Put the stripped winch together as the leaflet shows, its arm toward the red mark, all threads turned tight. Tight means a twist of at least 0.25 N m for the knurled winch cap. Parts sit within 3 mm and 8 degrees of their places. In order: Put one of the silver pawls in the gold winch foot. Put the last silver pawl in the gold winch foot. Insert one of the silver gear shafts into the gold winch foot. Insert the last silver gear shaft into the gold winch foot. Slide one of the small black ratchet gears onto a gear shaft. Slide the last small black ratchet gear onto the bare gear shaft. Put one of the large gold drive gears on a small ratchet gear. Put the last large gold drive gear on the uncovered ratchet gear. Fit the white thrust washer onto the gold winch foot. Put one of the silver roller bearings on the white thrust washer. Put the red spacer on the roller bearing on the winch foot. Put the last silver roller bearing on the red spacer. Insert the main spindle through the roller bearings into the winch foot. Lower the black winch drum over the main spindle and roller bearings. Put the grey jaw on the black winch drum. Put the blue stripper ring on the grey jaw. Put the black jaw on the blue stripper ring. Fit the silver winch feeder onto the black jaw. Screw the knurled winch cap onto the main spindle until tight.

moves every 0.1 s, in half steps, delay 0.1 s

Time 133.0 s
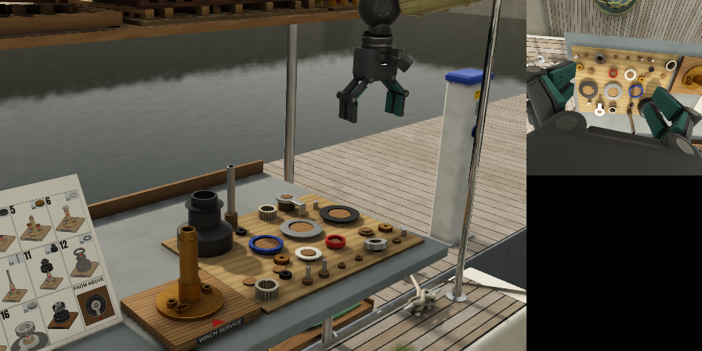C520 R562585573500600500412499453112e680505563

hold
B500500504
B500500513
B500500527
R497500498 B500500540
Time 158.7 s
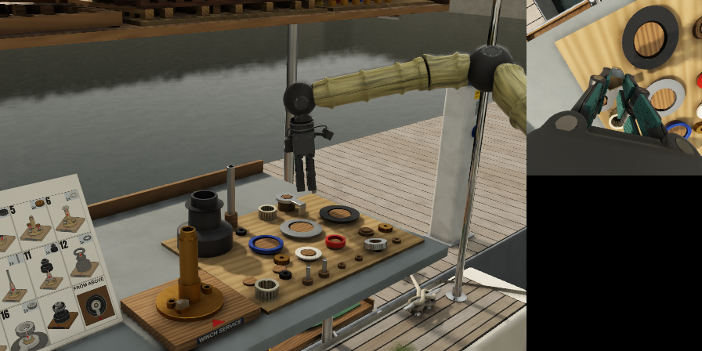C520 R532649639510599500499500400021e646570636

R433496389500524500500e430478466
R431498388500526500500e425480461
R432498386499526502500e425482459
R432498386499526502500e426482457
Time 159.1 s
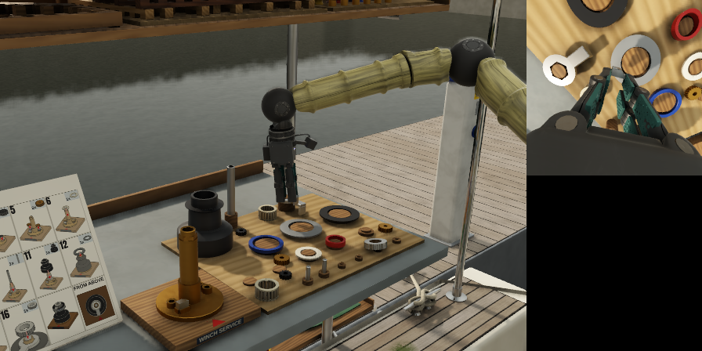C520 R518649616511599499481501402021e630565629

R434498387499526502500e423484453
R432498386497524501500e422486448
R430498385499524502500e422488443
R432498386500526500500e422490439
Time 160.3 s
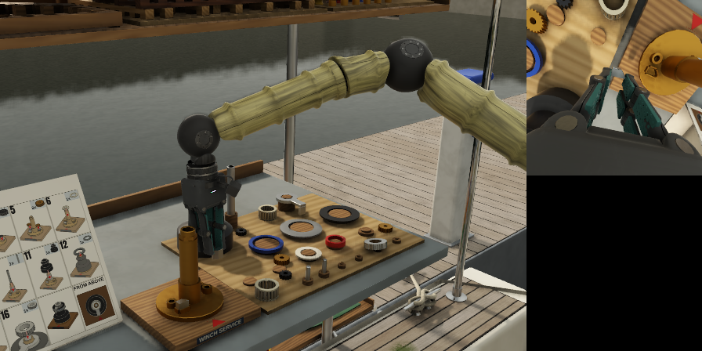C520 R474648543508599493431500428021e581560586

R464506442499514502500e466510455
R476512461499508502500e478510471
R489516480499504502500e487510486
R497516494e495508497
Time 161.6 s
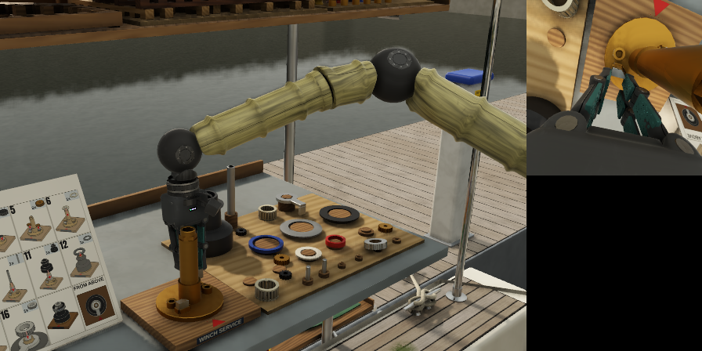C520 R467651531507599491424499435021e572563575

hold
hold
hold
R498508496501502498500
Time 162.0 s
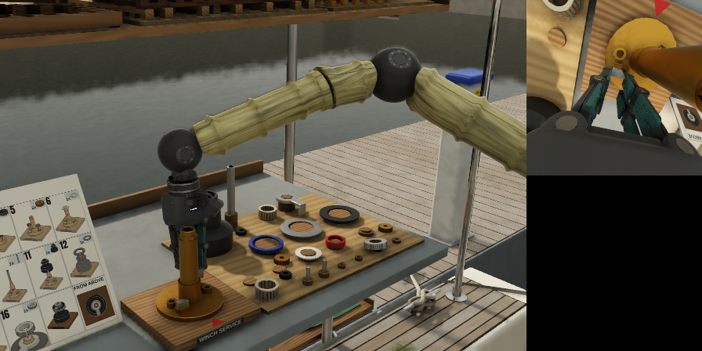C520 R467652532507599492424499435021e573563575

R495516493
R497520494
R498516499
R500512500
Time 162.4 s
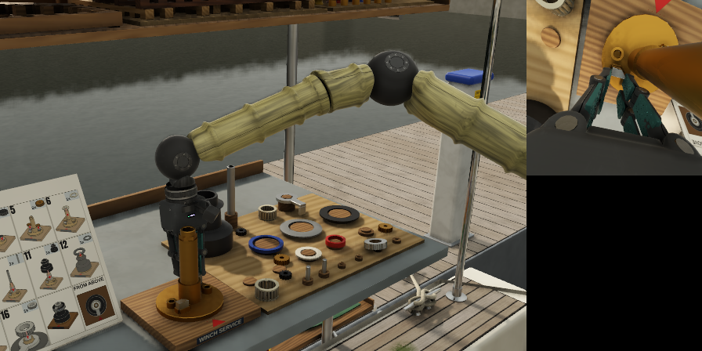C520 R466655531508599492424501435021e571564574

R500512500
hold
hold
R499500497
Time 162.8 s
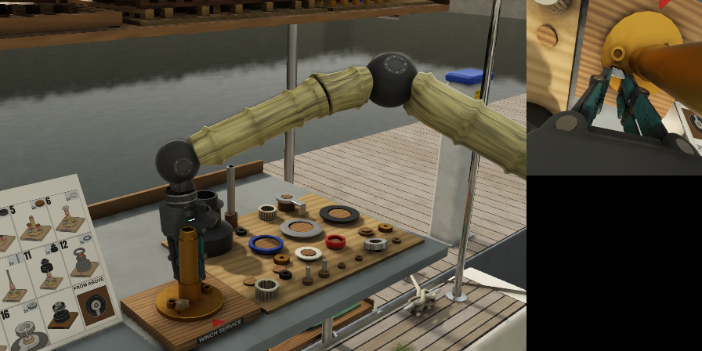C520 R466657531507599492424500435021e571565574

R500500500
hold
R501500498
R499500497500500500510
R500500500500500500508
hold
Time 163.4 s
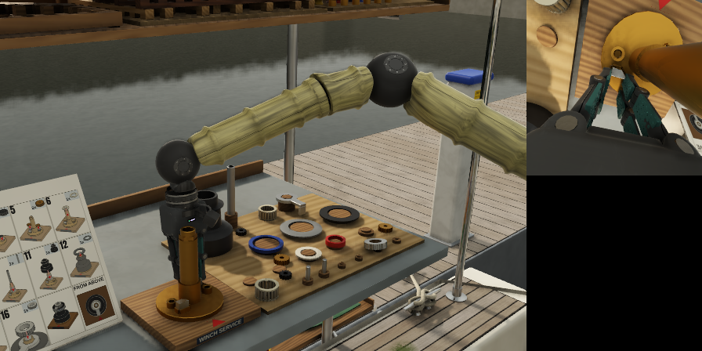C520 R466657531507599492424500435022e571565574

hold
hold
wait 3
R499500497
hold
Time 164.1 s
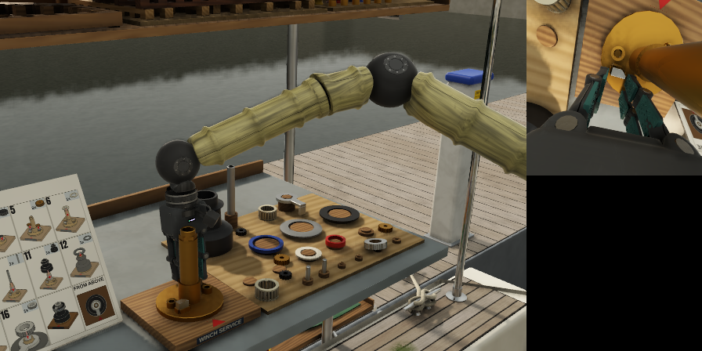C520 R466657531507599492424500435029e571565574

hold
hold
R503486499e502498504
R504472500e507490504
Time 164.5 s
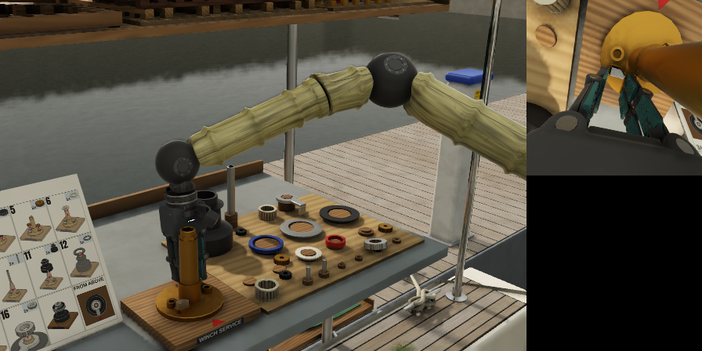C520 R466657530507599492424500435029e570565574

R512464507502498501500e517478507
R528466516503494502497e527470518
R554478531505490503500e546460541
R577490542508484507500e564452558
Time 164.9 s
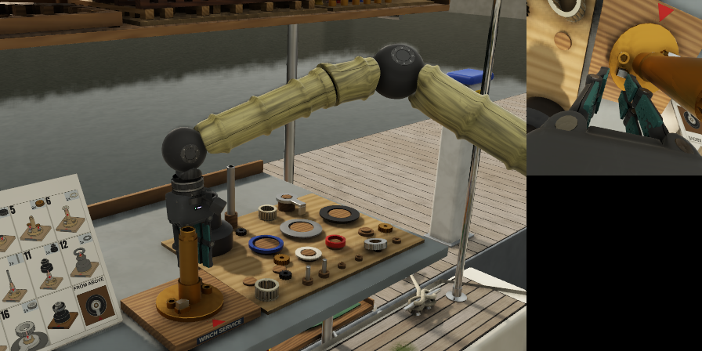C520 R471650533506600494426501433026e574561576

R598496550508480509500e581446568
R613498549508478509500e593446570
R621496538508476509500e599446564
R628498523508474509500e600448556
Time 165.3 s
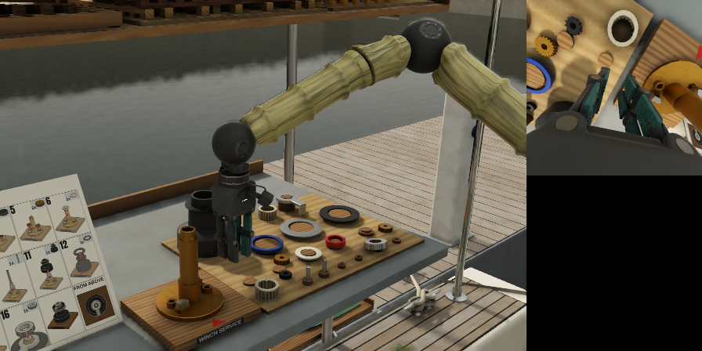C520 R492650543499600500436500423026e591550590

R629498505508476509500e597450545
R626498490507478511500e590454532
R611498484507480508500e577460522
R591500483505482507500e560470516
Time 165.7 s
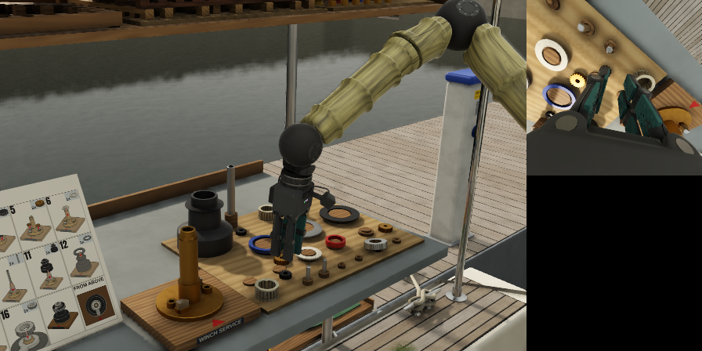C520 R520649543490599505451500413026e612539600

R562506485504488505500e538482510
R540514491502492501500
R519520495
R506518497
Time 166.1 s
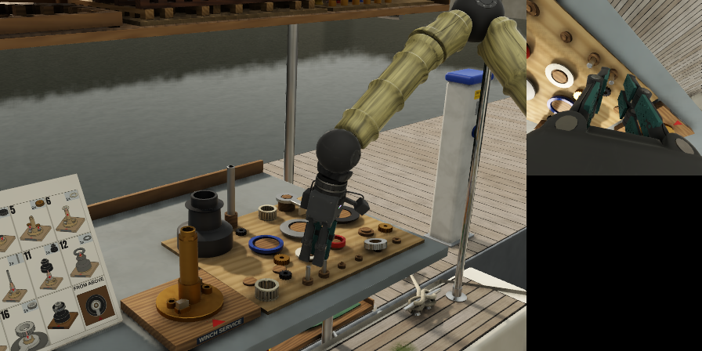C520 R532651541485599506459500409026e622534603

R501510498500500500500
hold
R500500500
R498500499
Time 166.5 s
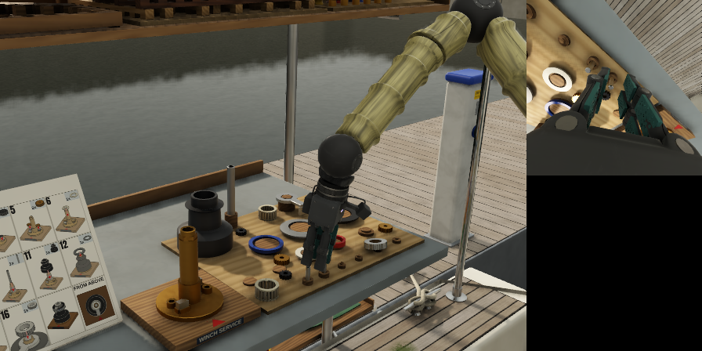C520 R533653541485599506459500409026e621535603

hold
hold
R503510499
R502522501
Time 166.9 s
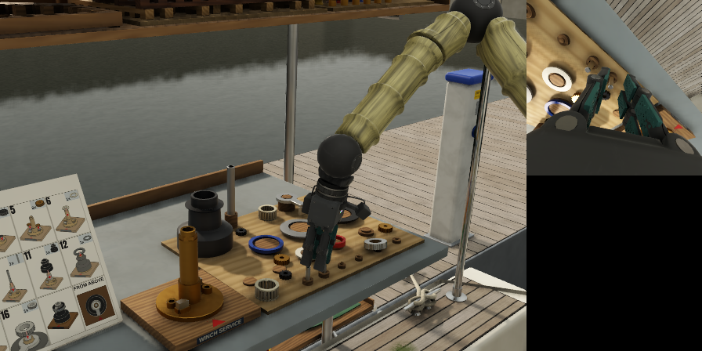C520 R532653541485599506459500409026e621535602

R500528500
R502526501e487510502
R502522501e489510503
R502516501e492508502
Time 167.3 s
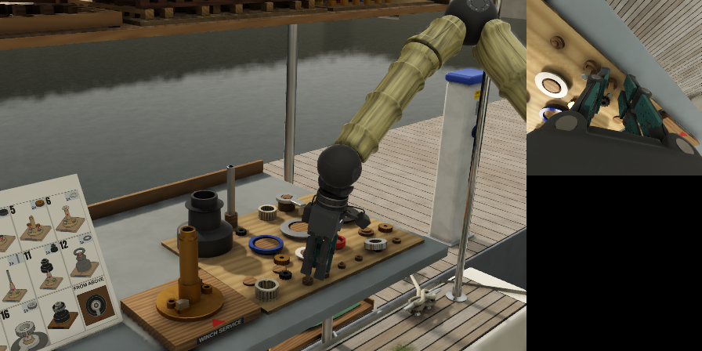C520 R533659541486599507459500409026e618536602

R500510500
hold
hold
R501498498500500500481
hold
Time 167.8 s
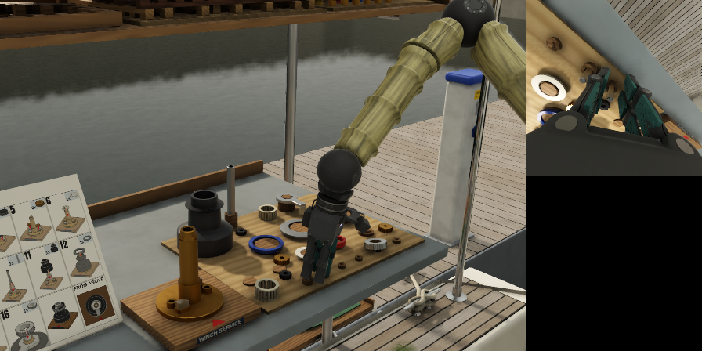C520 R533661541486599506459500409026e617537603

hold
R500500500
hold
hold
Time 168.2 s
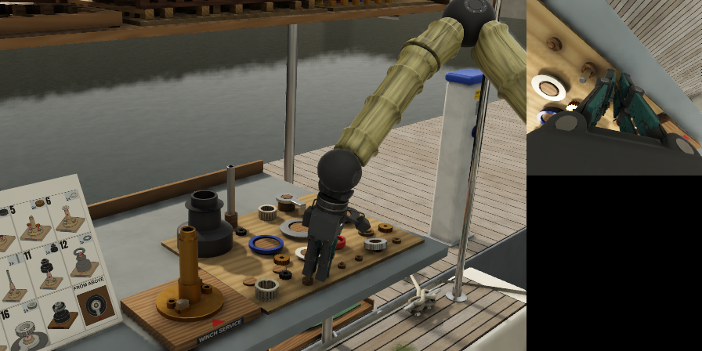C520 R533661541486599506459500409009e617537602

R500488500500500500497
R500476500
R497466498
R491462495500496500500e512494500
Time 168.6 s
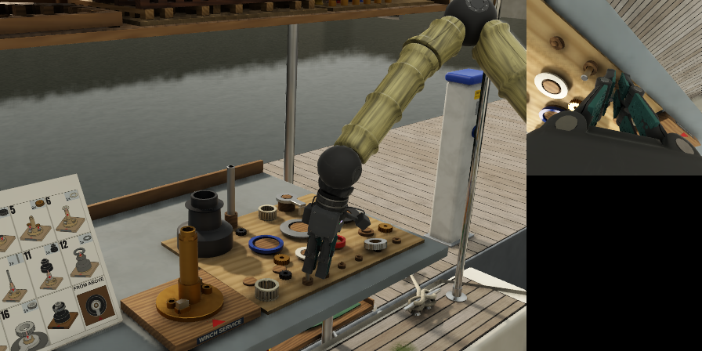C520 R533658541486599506459500409009e619536602

R476466490500490500500e500502500
R457474487500482500500e480512498
R430482478501470498500e457524494
R407484469500460500500e440536488
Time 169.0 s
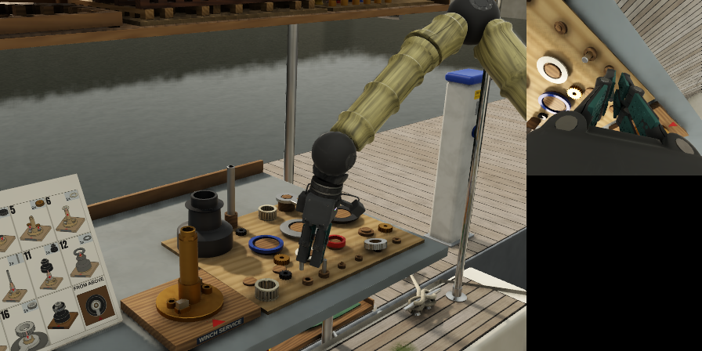C520 R528651540485599505466500406009e618536602

R391484464500454500500e430544485
R387482464500450500500e423548481
R385484463499450502500e423552478
R389484463499452502500e427552474
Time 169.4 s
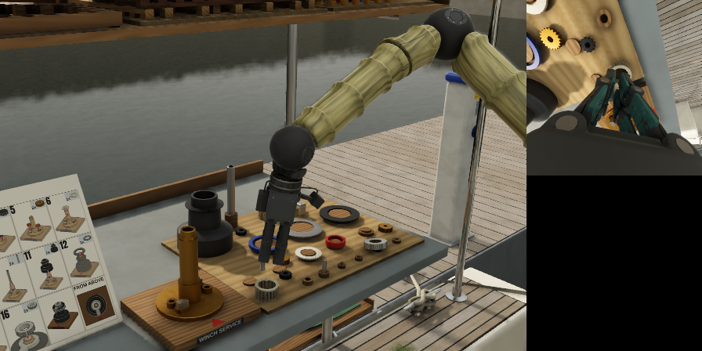C520 R506647533485599500498500400009e603545599

R409488470499460502500e439544474
R429490475499468502500e453536477
R450498483501478503500e465528484
R468510488501486503500e477520489
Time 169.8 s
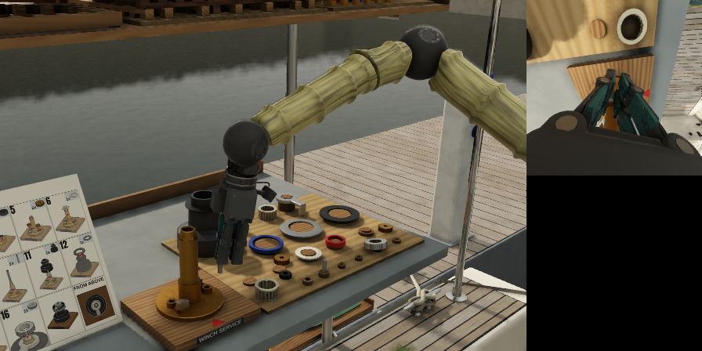C520 R485645526486599495529499404009e590555593

R482516494e487514495
R495514497499498502500
R500508500
hold
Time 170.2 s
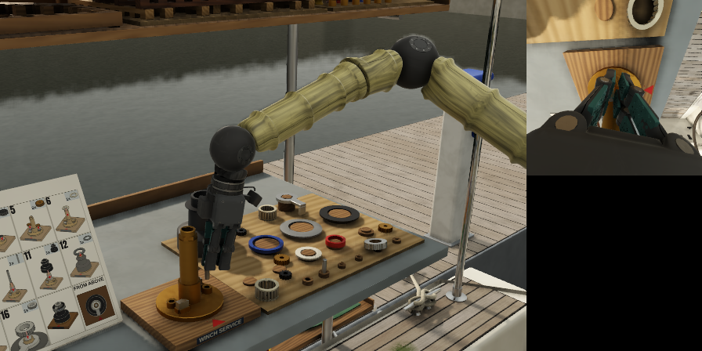C520 R481647524486599494535499406009e586559592

hold
R502500501
hold
hold
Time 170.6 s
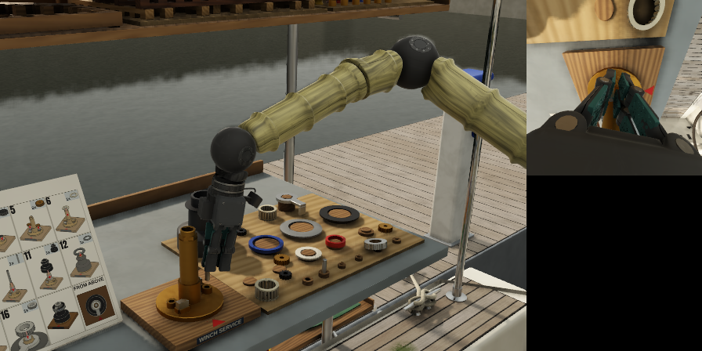C520 R481648525485599494535499406009e586559592

R499508497
R499516497
R499520497499498497500
R498516499
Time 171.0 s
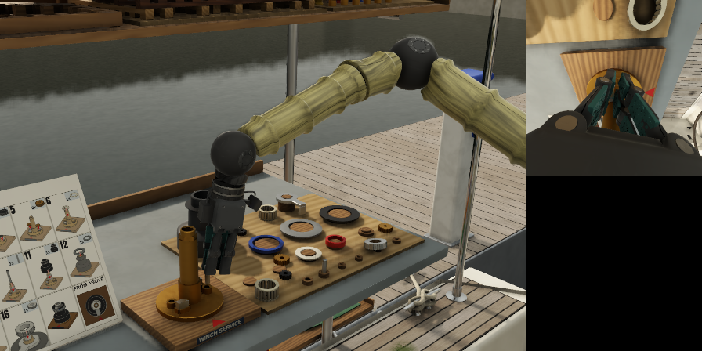C520 R481650524486599494535499406009e586560592

R498514499
R500512500
R500512500
R500510500
